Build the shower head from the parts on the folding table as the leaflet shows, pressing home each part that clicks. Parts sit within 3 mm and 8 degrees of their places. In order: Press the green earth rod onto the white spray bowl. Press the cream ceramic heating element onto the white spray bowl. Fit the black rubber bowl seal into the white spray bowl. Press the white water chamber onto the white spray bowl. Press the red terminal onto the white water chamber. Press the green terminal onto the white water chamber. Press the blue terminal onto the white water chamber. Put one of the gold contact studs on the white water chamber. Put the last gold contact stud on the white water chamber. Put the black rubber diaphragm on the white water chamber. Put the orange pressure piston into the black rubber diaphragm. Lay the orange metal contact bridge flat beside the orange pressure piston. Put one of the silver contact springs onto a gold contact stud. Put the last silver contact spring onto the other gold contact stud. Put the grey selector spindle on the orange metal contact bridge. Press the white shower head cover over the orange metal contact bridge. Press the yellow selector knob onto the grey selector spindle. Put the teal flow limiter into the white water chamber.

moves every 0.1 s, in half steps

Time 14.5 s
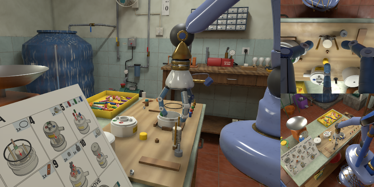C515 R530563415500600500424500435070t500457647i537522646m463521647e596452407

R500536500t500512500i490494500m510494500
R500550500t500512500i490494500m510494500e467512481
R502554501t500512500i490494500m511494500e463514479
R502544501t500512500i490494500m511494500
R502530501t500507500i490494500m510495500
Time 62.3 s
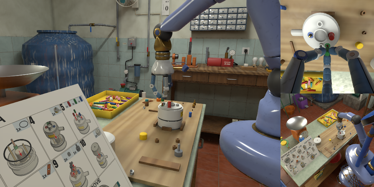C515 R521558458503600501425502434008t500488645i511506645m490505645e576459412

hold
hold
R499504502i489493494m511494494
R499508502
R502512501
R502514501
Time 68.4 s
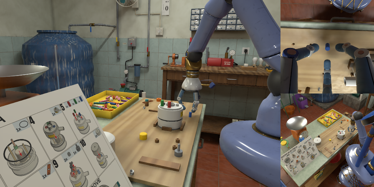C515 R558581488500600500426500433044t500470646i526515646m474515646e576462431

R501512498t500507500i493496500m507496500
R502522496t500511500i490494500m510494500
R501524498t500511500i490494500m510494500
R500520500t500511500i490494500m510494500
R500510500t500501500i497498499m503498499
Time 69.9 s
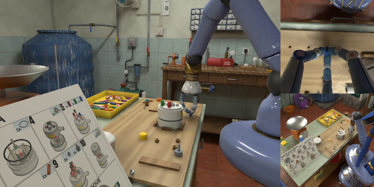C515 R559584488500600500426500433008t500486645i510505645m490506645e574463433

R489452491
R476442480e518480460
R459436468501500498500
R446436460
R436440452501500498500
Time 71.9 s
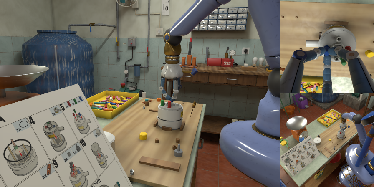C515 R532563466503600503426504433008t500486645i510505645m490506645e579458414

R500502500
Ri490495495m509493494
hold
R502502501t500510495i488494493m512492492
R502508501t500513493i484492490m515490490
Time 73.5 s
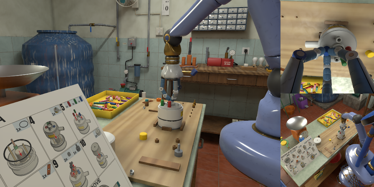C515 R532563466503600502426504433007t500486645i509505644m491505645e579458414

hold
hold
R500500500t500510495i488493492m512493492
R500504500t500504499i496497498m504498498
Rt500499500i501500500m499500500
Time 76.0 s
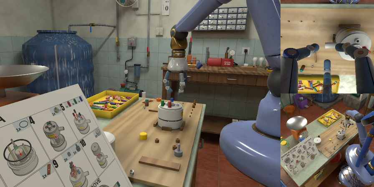C515 R542558482502600501424502435043t500470646i526515647m475515646e581457419

R558524590500504500500
R558526585502504501500
R556528585502504501500
R554530584500504500500e477528560
R554532586500504500500e478532564
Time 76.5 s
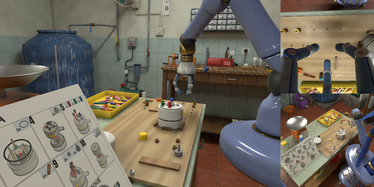C515 R556566504502600500422501438043t500470646i526515647m474515646e575463434

R555534586502504501500e485536568
R556536585501504503500e493538569
R555536582501504503500
R554536584500504500500
R550534579500506500500
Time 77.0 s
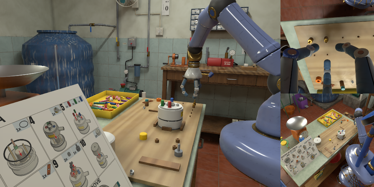C515 R570575527501600499420500441043t500470646i526515647m474515646e573474453

R543530565
R532522550
R516510527502502501500
hold
R500500500
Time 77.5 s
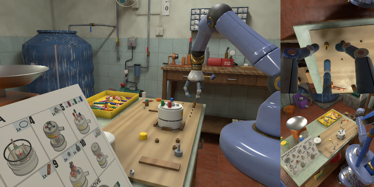C515 R575579536500600499418500442043t500470646i526515647m474515646e575480463

hold
R500502500t500502500i497499500m502499500
R502518501t500508500i493496500m507496500
R504534502t500512500i490494500m510494500
R503538503t500512500i489494500m510494500e491518511
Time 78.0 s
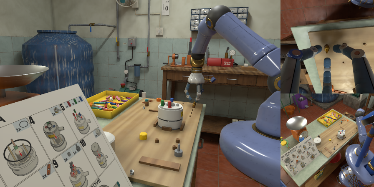C515 R576584536500600499418500442026t500480647i519511647m481511647e575482464

R500530500t500511500i490494500m510494500
R498518499t500503499i495497498m504498498
Rt500501500i498499500m501499500
Rt500501500i499499500m501500500
Rt500505498i494496497m506497498
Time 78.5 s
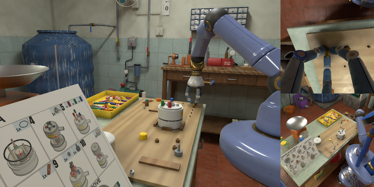C515 R576587536500600500418500442012t500486646i512507647m487507646e574484465

Rt500509496i489494494m511494494
Rt500511495i487493492m513492493
Rm512493493
hold
R500496500
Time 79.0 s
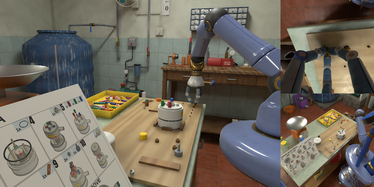C515 R576587536500600500418500442008t500488646i510506645m489506645e574484465

R500482500t500509495
R497466497500498500500
R483454475500492500500
R465450451500484500500
R450448431500478500500
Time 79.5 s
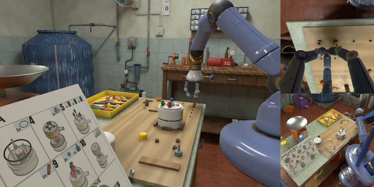C515 R571577529500600500423500436008t500489645i510506645m489506645e574477459

R443452422500476500500e494450427
R439456416499478502500e496456426
R437458412497478501500
R438462413498478499500
R438464415498478499500
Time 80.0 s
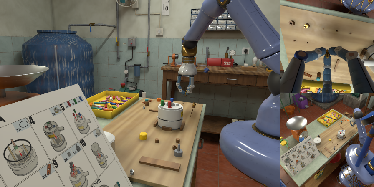C515 R556566507500600501437500422008t500489645i510506645m489506645e575465440

R436466414497478501500
R437466412497478501500
R437470412498478499500e513478447
R437472412498478499500e511484452
R433476410497476501500e513486457
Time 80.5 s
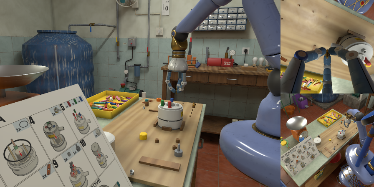C515 R539558484499600500454500411008t500489645i510506645m489506645e580458425

R435480411497476501500
R435486411499474502500
R438496415500474500500
R455516438500480500500
R473530463497488501500
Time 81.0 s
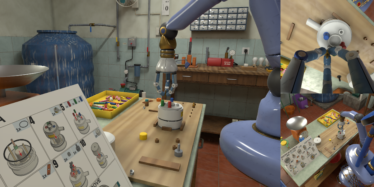C515 R525558463499600500473500404008t500489645i510506645m489506645e581457418

R488524483497494501500
hold
hold
hold
R499504502497500501500
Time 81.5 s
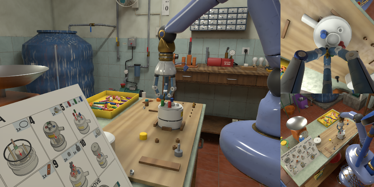C515 R524560462499600499475499403008t500489645i510506645m489506645e580457418

R499510502495500502500
R501516503
R502520501
hold
R500504500
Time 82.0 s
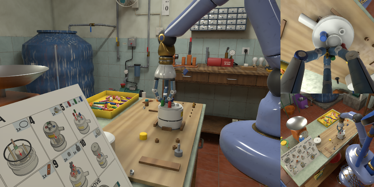C515 R524564462498600497475496403008t500489645i510506645m489506645e578459419

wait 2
Rt500506497i492495496m510495495
Rt500502499i497498499m503498499
Rt500499500i501500500m499500500
Rt500499500i501501500m499501500
Rt500499500i502501500m499501500
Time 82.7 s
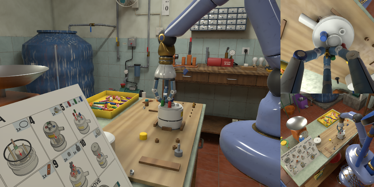C515 R524564462498600497475496403011t500486646i511506646m487507646e578459419

Rt500498500i502502500m498501500
Rt500494500i506504500m495503500
Rt500493500i508504501m494504500
Ri506503501
R500500500
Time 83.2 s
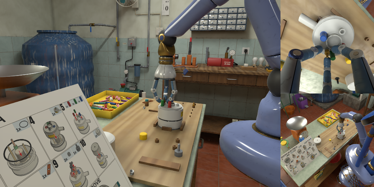C515 R524564462498600497475496403026t500479646i518510646m481511646e578459419

hold
Ri502501501
hold
Ri503502501
hold
R500498500t500496500i506504501m497501500
R500478500t500491500i511506501m493504500
R503458503500502500500
R522456525500508500500i504502500
R541470549501516498500i499500500e517494506
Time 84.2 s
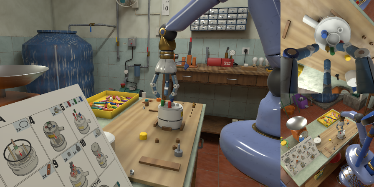C515 R525557464498600497473497404045t500470646i528516647m475515646e581457419

R556492571501520498500e507500514
R562512576501522498500e496504524
R566526582501522498500e488508532
R565530580501520498500
R563532579503520499500
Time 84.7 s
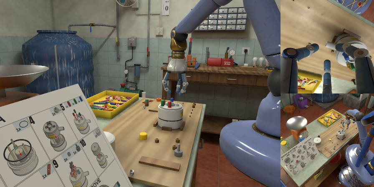C515 R541560484499600497455497411044t500470646i526515647m474515646e580458426

R563534579503520499500
R563534579503518499500
R563536579503518499500
R563538579503520499500e480532555
R564538577501520498500
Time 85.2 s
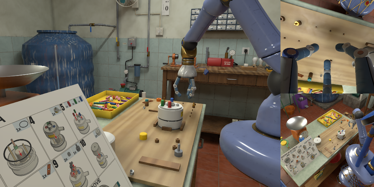C515 R557570505499600499440498420044t500470646i526515647m474515646e576464439

R562538576503520499500
R561538574503522499500
R549532562503518499500
R536524547503514499500
R520512524503508499500
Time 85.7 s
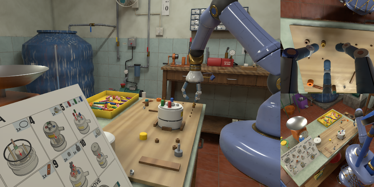C515 R571579523500600499428499431044t500470646i526515647m474515646e575473454

hold
hold
hold
R501518503t500502501i497498500m502499501
R500536504t500507501i492495500m506496501e487520514
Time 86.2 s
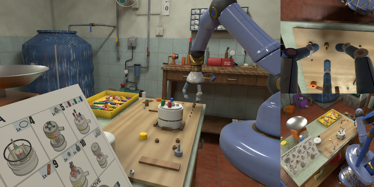C515 R572580524500600500427500432043t500470646i525515647m474515646e575474455

R500538504t500511500i489493499m510494500
R500530500t500513500i489493500m511494500
R503516499t500512500i493496500m511494500
Rt500504499i495497498m505497498
Rt500502499i498499499m502499499
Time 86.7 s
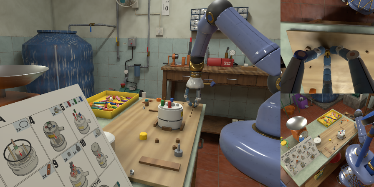C515 R572587524500600500427500432013t500486647i513507647m487507647e573478458

Rt500502499i498499499m503498499
Rt500507498i493496497m508496497
Rt500510496i488493494m513493494
Rt500511495i487492493m513492492
Ri488493493
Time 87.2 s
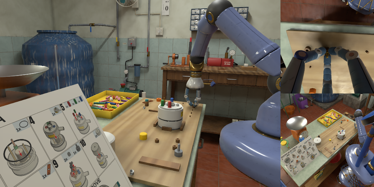C515 R572587524500600500427500432008t500488646i510506646m490506646e573477458

R500498500
R500484500
R497468497
R486460474
R475460449
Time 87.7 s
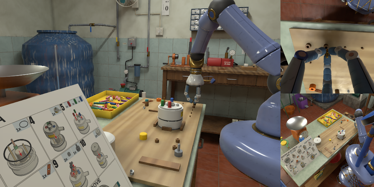C515 R571581522500600500427500432008t500488646i510506646m490506646e574474454

R462458428
R456458419e500458423
R454458413
R453458411499500497500
R454460411
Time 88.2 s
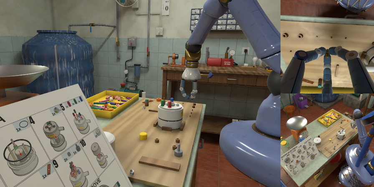C515 R560570501500600501427501432008t500488646i510506646m490506646e576463435

R453462411
R451464410
R453466411e527476444
R453468411e530480448
R451470410499500497500
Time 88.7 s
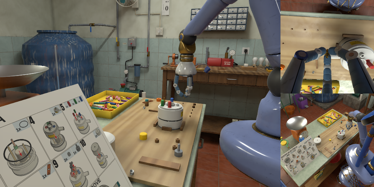C515 R548561478501600501427501432008t500488646i510506646m490506646e585455419

R451474410
R454482413
R466502434
R478516457
R489516482
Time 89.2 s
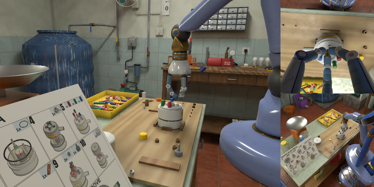C515 R538559459502600501427502432008t500488646i510506646m490506646e589454413

hold
R500500500
hold
R500500500i488494493m511491493
R500504500
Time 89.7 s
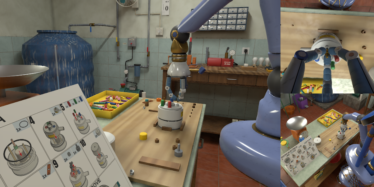C515 R537560458502600500427502432008t500488646i510506646m490506646e588454413

R499508502
R499516502
R500520500
R500514500
hold
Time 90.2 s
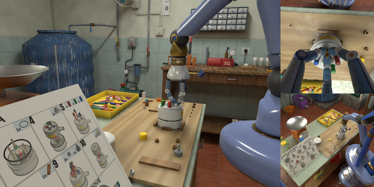C515 R537564458502600500427502432008t500488646i510506645m490505646e586455413

R502502501
hold
R502502501501500498500t500508496i492495495m509495495
Rt500503499i497498499m503498499
Rt500499500i500501500m499500500
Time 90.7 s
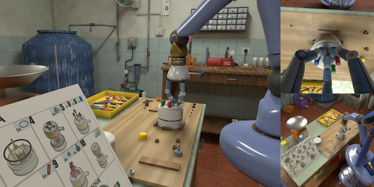C515 R537564458502600501427502432009t500487647i511506646m490506646e586455413

Rt500499500i501501500
Rt500498499i501501499m498501500
Rt500498499i501501499m497501500
R500500500t500494500i504503500m493504501
Rt500492501i508504501m489506502
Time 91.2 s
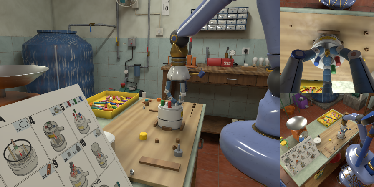C515 R538564458503600501427502432017t500482646i514509646m487507644e586455413

Ri506503501m488507503
Rt500497500m490506502
Rm498501500
Rm502499500
hold
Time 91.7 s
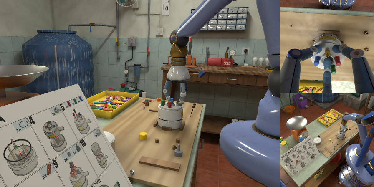C515 R537564458503600501427502432030t500477646i519511647m479512647e586455413

hold
R500478500t500494500i506503500m496503500
R496456498500498500500t500493500i506504500m495503500
R472452489499490502500i505503500
R444466479498480499500t500498500
